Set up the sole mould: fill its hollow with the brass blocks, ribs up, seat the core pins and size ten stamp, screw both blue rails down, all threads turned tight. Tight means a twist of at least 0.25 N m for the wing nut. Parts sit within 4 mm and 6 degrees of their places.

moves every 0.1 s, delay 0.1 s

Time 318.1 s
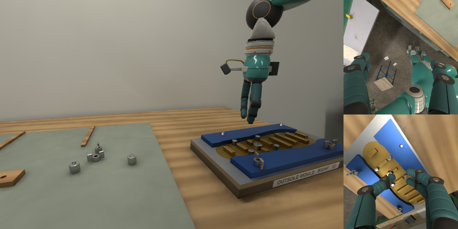C516 R546529351500600500517500599022t500480646i512519647m488519646e600437312 L404437203500600500569500572126t500575645i512426647m488426647e419414140 E454516

R456501498500472500500e506580531
R454501499500471501500e490580530
R449501498500469500500e470567530
R443502497500464499500
R436502497500459500500
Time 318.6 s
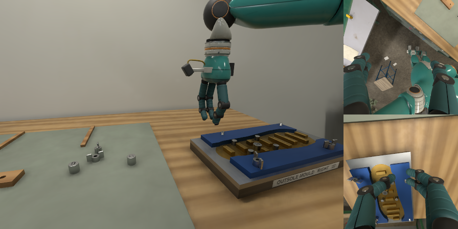C516 R523529350500600500467500594022t500480646i512519647m488519646e596469325 L404436203500600500569500572126t500575645i512426647m488426647e419414140 E454516

R433502497499458500500
R433501497500458500500
R433501497500457500500
R433501497500457500500
R434501497501457500500
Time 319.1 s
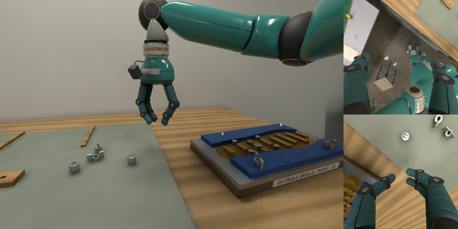C516 R487530349500600499409501542022t500480646i512519647m488519646e563486335 L404437203500600500569500572126t500575645i512426647m488426647e419414140 E454516

R436502497501458501500
R442503498500462501500
R450505498500468501500
R461515499501475501500
R473524500501482500500
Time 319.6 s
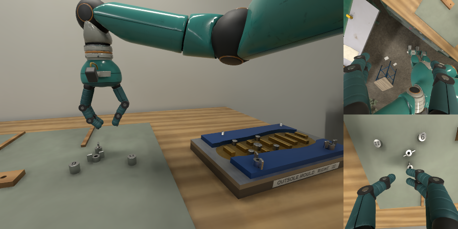C516 R454533347500600499404500472022t500480646i512519647m488519646e526486330 L404437203500600500569500572126t500575645i512426647m488426647e419414140 E454516

R486524500500490500500
R495517500500496501500
R500510500
hold
hold
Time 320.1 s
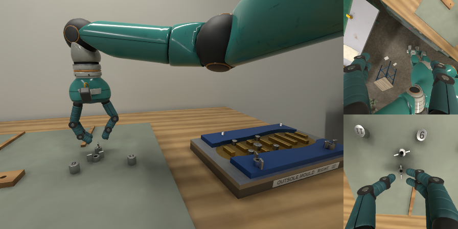C516 R451541347500600499407500463022t500480646i512519647m488519646e523489328 L404437203500600500569500572126t500575645i512426647m488426647e419414140 E454516

hold
L500500500
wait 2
R501504500500497500500
R501508501500494500500
R501512501500495500500
R500514500500497500500
